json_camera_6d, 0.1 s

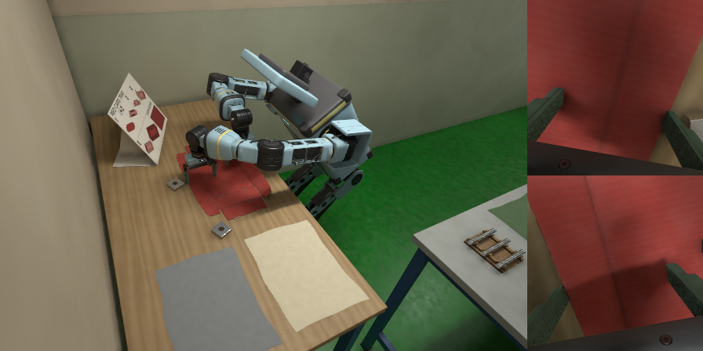R -109 -72 1400, -9 78 62, -88 23 -42, 110. L -269 7 1348, -6 77 63, -88 26 -40, 110. Base. Camera 1688, 6 -77 -63
{"right": {"position": [-0.109, -0.072, 1.400], "rotation": [0.474, 0.581, -0.662, -0.876, 0.231, -0.424], "gripper": 0.110}, "left": {"position": [-0.269, 0.007, 1.348], "rotation": [0.477, 0.577, -0.664, -0.877, 0.259, -0.405], "gripper": 0.110}, "base": [0.000, 0.000, 0.000]}

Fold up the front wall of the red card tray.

{"right": {"position": [-0.119, -0.073, 1.393], "rotation": [0.471, 0.581, -0.664, -0.875, 0.213, -0.434], "gripper": 0.110}, "left": {"position": [-0.268, 0.016, 1.357], "rotation": [0.470, 0.574, -0.671, -0.881, 0.262, -0.394], "gripper": 0.110}, "base": [0.000, 0.000, 0.000]}
